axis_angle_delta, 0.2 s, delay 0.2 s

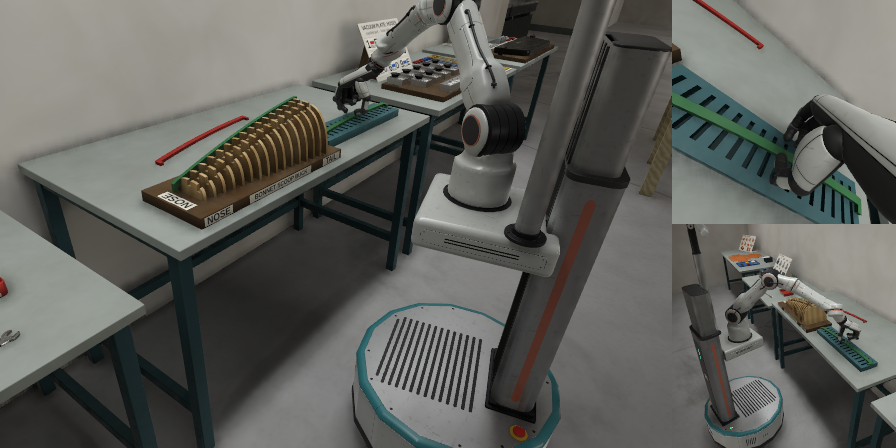R 577 -511 846, -4 1 -100, 97 -23 -4, 13, tips 25 42 154, 25 92 157, 9 61 105, -14 57 94, -30 55 84. Base. Camera 56 1118 1381, 28 -81 -51, -93 -35 6

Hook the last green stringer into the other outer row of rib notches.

position: -0.1 0.0 -0.8; rotation: -0.71 -0.22 -0.67 0.6; thumb: 0.0 -0.1 0.0; index: 0.0 0.0 0.0; middle: 0.0 0.0 0.0; ring: 0.0 0.0 0.0; little: 0.0 0.0 0.0
base: 0.0 0.0 0.0
